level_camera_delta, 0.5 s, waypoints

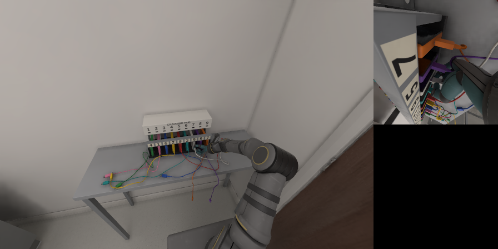R 41 588 561, -91 -1 42, -2 100 -2, 0, tips 8 32 88, 15 49 93, 5 38 52. Base. Camera 1504, 0 59 81, 100 0 0

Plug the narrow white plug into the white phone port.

R500499500500500500500t507506498i502488494m500500500 B500500500
